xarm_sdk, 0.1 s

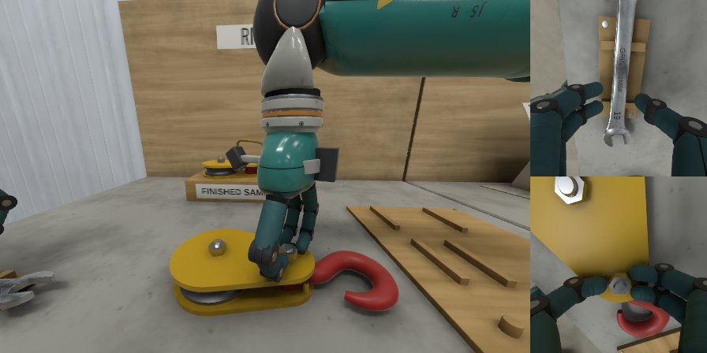R 384 -8 28, -1 -1 -100, 91 -42 -1, 22, tips 0 -20 129, 12 19 131, -12 19 131. L 335 356 45, 0 0 -100, 100 1 0, 34, tips 0 26 145, 12 -25 147, -12 -25 146. Base. Head 4 14. Camera 201 6 174, 97 7 -24, 7 -100 0
right.set_servo_cartesian([383.9, -7.5, 28.0, -179.6, 0.5, 65.2])
right.set_gripper_position(149)
right.move_thumb(0.0, -20.1, 129.5)
right.move_index(11.5, 19.2, 130.8)
right.move_middle(-11.5, 19.1, 130.5)
left.set_servo_cartesian([334.6, 356.2, 45.4, -179.9, 0.1, 90.5])
left.set_gripper_position(230)
left.move_thumb(0.0, 26.2, 145.0)
left.move_index(11.5, -25.1, 146.8)
left.move_middle(-11.5, -24.8, 146.3)
base.move(0.0, 0.0, 0.0)
head.move(3.9, 14.0)

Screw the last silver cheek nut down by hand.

right.set_servo_cartesian([384.9, -7.5, 28.0, -179.6, 0.5, 94.7])
right.move_thumb(0.0, -20.0, 129.5)
right.move_index(11.5, 19.3, 130.7)
right.move_middle(-11.5, 19.9, 130.5)
left.set_servo_cartesian([334.6, 356.2, 45.4, -179.9, 0.1, 90.4])
left.set_gripper_position(232)
left.move_thumb(0.0, 26.5, 145.1)
left.move_index(11.5, -25.1, 146.1)
left.move_middle(-11.5, -25.2, 146.4)
base.move(0.0, 0.1, 0.0)
head.move(3.8, 14.0)
